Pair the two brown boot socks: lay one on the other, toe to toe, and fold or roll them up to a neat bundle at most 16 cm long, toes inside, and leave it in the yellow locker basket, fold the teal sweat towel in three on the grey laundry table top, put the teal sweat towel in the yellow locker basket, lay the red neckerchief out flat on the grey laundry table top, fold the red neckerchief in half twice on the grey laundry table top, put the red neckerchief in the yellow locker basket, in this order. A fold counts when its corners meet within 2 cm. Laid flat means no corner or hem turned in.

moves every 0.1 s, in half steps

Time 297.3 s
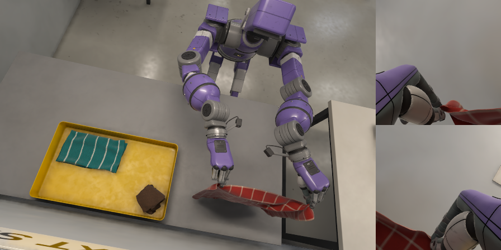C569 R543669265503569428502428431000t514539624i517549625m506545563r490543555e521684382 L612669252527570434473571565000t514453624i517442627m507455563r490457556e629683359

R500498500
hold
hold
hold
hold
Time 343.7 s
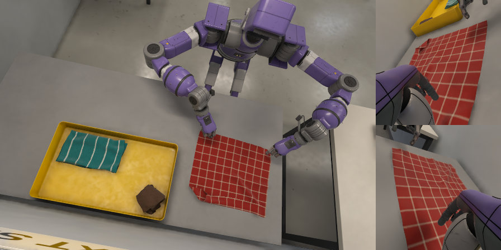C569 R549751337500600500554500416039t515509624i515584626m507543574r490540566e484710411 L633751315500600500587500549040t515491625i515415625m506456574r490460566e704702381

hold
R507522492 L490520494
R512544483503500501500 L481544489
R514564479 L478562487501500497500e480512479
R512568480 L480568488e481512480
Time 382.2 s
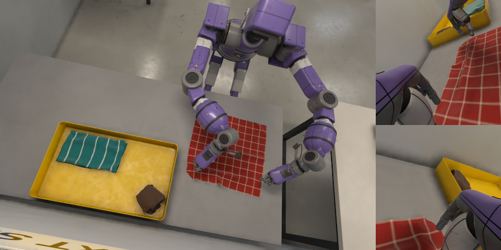C569 R544753295501600501421501438024t515520624i515573625m506544575r490540566e527709377 L618749282487599494590514542025t515481625i515425625m507456575r490460566e675706360

R497506499
R488522495
R481538489500498500500
R480554488e501520502
R486554489499498498500e501520502
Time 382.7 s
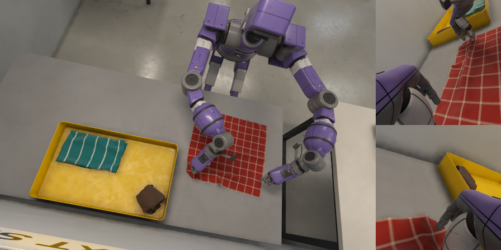C569 R540762293501600501422501437024t515520624i515573625m506544575r490540566e527712377 L618749282487599494590514542025t515481625i515425625m507456575r490460566e675706360

R493542495
R497524499
R500510500t500499500
Rt500503500i500496500m500500499
Rt500509499i501491499m500500497r500500497
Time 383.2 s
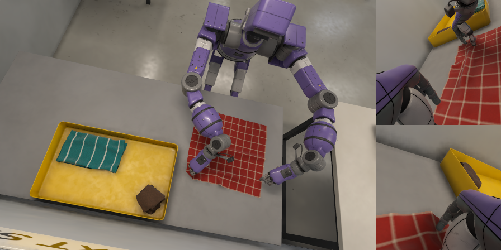C569 R540766292501600500422500437022t515521624i515571625m506543574r490540566e527715377 L619749282487599494590514542025t515481625i515425625m507456575r490460566e675706360

Rt500512498i501488498
Rt501508499i501492499m500500497r500500497
R501508502t501512497i501489497m500500497r500500497
Rt501518495i502484495m500500497
R500508500t501517495i502485495m500500497r500500497
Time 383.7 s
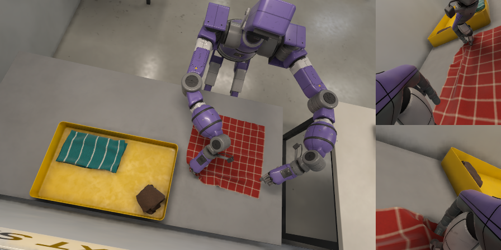C569 R540767293501600500422501437000t516538621i517553621m507543569r490541561e527715377 L619750282487599494590514542025t515481625i515425625m507456575r490460566e675706360

R500506500t501512496i502489496m500500497r500500497
R500508500t501512496i502489496m500500497
Rt501513496i502488496m500500497r500501498
R500510500t501514495i502487495m500500497r500501498
Rt501515495i502486495m500501498
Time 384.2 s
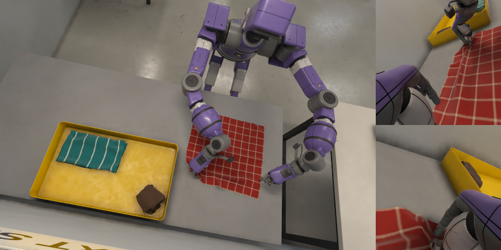C569 R540766292501600500422501437000t516539621i517553622m507544564r490541557e527715377 L619749282487599494590514542025t515481625i515425625m507456575r490460566e675706360

Ri502485494m500501498r500501499
Rt502516494m500501499
Rt502517493i503484493r500501499
hold
R499510503
hold
hold
Ri502484493
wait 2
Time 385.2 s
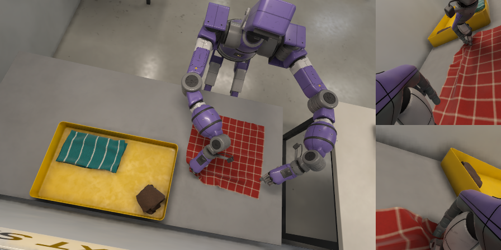C569 R540766292501600500422501437000t516538622i517553623m507545563r490543556e527715377 L619749282487599494590514542025t515481625i515425625m507456575r490460566e675706360

Rt502518493
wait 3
Ri503483493
hold
R501512502t502519493
R501512502i503483492
hold
Rt502520492i503482492
hold
R499502498500500500500
R499492498499500503500t502521492i503482491
R499476498497500508500
R498458496488500520500
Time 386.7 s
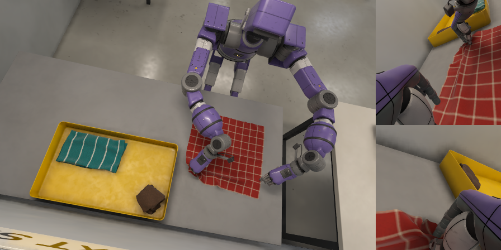C569 R539764292499600499422498437000t516538623i517552624m507545563r490543556e527714377 L618750282487599494590514542025t515481625i515425625m507456575r490460566e675706360

R495444489474500533500i504481491
R489448488467500541500t502521491
R489460488466500544500
R492470488470500538500
R495480489476500528500
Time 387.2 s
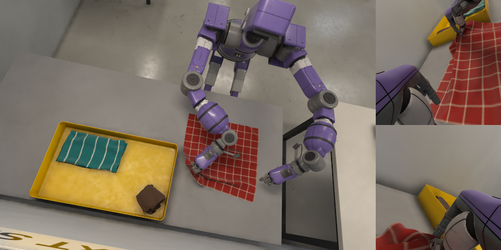C569 R536752288466590473430456443000t516538623i517553624m507545563r490543556e526712377 L619749282487599494590514542025t515481625i515425625m507456575r490460566e675706360

R496488493486500516500e507496496
hold
R500500500499500503500
hold
hold
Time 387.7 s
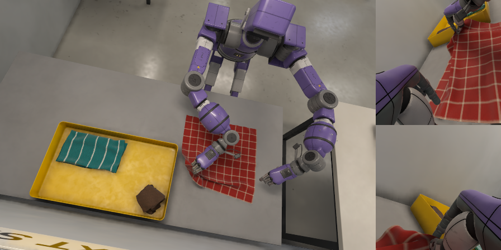C569 R535750287459585467434447446000t516538623i517553624m507545563r490543556e527711377 L618750282487599494590514542025t515481625i515425625m507456575r490460566e675706360

hold
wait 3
R498520501498500501500
R499540503
R512544510501498497500
R525538519506498490500
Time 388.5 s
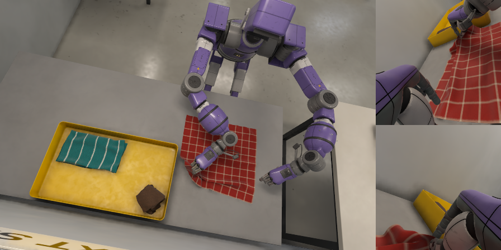C569 R536756288459585467434448446000t516538623i517553624m507545563r490543556e527715377 L618750282487599494590514542025t515481625i515425625m507456575r490460566e675706360

R531532527516500478500
R531524527523500470500
R525518523525500469500e494494501
R517512516522500473500e496492500
R512508510519500479500e496494502
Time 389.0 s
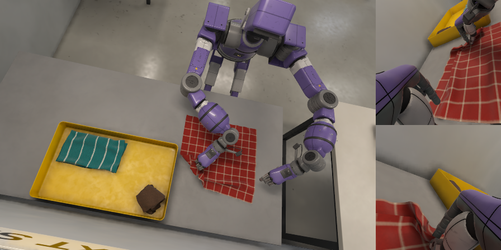C569 R544763295480597483425474439000t516538623i517553624m507545563r490543556e526716378 L619749282487599494590514542025t515481625i515425625m507456575r490460566e675706360

R511508508515500481500
R510508506515500481500
R505508506514500484500
R504506503509500491500
R501502502503500496500
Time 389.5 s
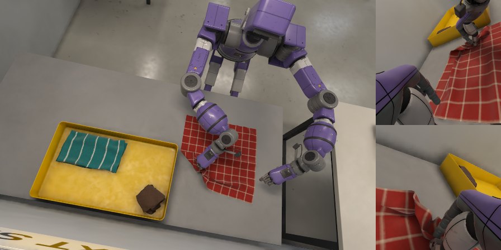C569 R546765297494600495423493437000t516538623i517553624m507545563r490543556e526716378 L618750282487599494590514542025t515481625i515425625m507456575r490460566e675706360

R500500500
hold
hold
R498484496493500508500
R495468494487500518500
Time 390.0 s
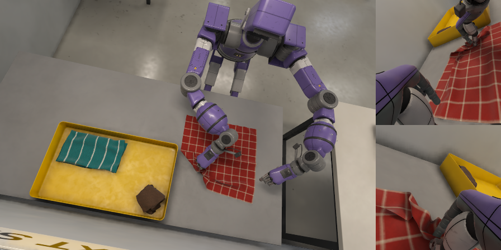C569 R546764296493600494423491437000t516538623i517553624m507545563r490543556e526715378 L618750282487599494590514542025t515481625i515425625m507456575r490460566e675706360

R488458490477500530500
R484460486470500538500
R479472481465500542500
R476490479464500545500e515506495
R473506478464500545500e519516497
